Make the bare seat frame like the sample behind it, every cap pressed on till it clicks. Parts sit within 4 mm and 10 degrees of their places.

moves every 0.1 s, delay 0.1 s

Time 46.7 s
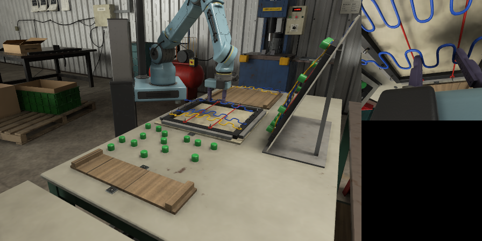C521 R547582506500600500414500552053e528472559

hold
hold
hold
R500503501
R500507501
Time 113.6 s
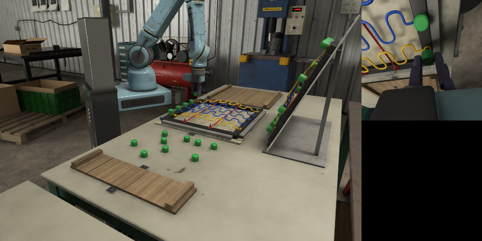C521 R525585551500600499416500554021e509457573

hold
hold
hold
R500501500
R500503500
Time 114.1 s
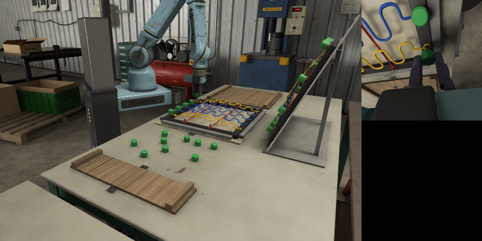C521 R526586552500600500416500554021e511458573

R500505500
R499506500
R499506500
R500506500
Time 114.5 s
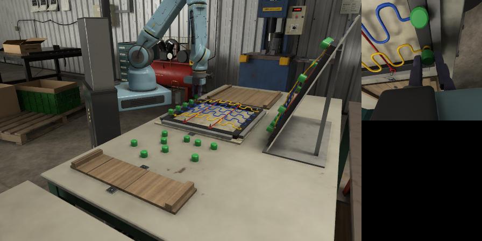C521 R526588552500600500416500554021e512459571

R500506500
R500506499
R500505500
R500505500
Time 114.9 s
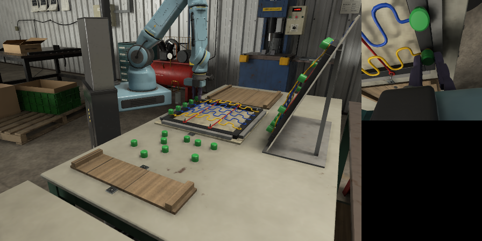C521 R526591552500600500416500554021e513461567

R500506500
R500506500
R500506499
R500504500
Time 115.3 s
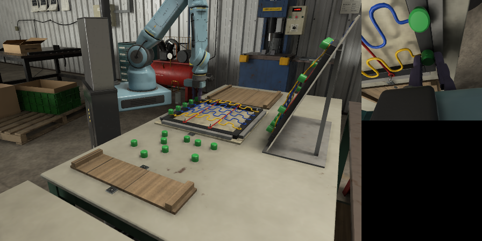C521 R526592552500600500416500554021e514461566

R500501500
R500500500
R500499500
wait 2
R500498500500499500511
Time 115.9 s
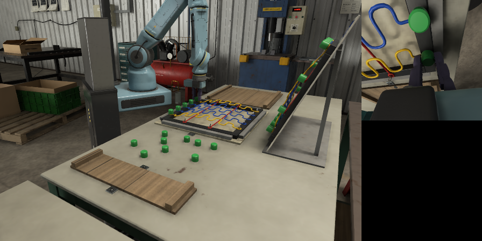C521 R526592552500600500416500554021e514461566

hold
R499499500500500500500
hold
R500498499
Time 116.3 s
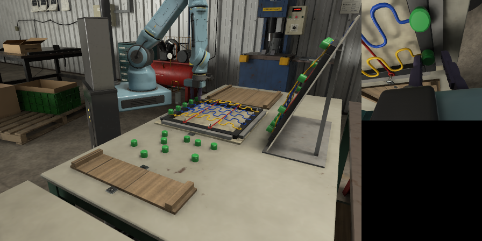C521 R526591552500600500415500553032e514461566

R500490497
R499483491
R493484476
R487489461
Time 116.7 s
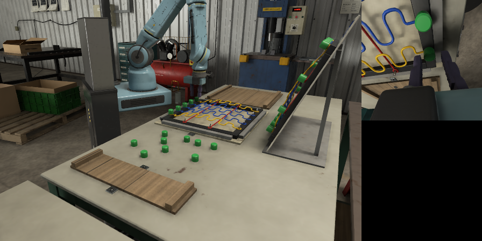C521 R525586549500600500415500553032e511459570

R484494453
R484498452
R484501452
R483501452
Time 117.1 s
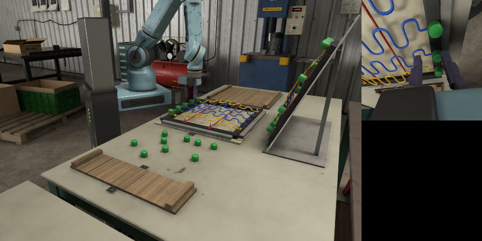C521 R518584529500600500415500553032e507457559

R483500453
R483500452
R484500452
R484500453e490508471
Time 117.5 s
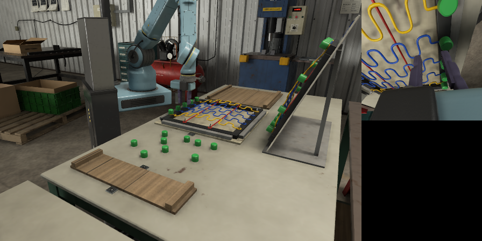C521 R510584508500600500415500553032e503460546

R483500453
R483500452
R484500453
R484500453
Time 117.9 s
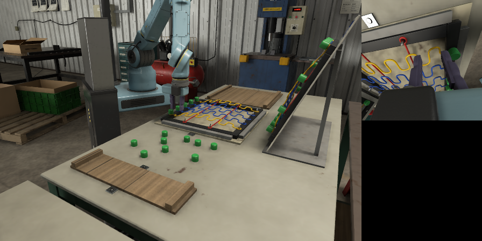C521 R502584487500600500415500553032e499464533

R483500453
R484502454
R486506461
R489509469
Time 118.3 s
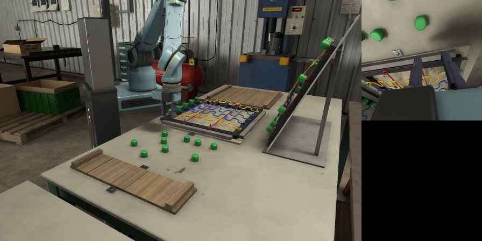C521 R494585467500600500415500553032e495471521

R493511480
R497510491
R499506497
hold
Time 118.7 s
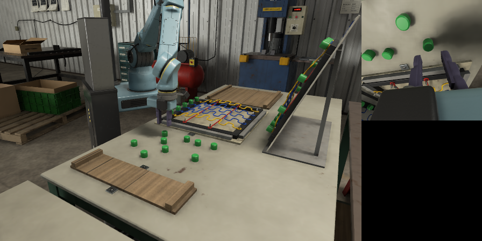C521 R491589460500600500415500553032e494477514

hold
R501501500
R501507500
R500514500
R499517501
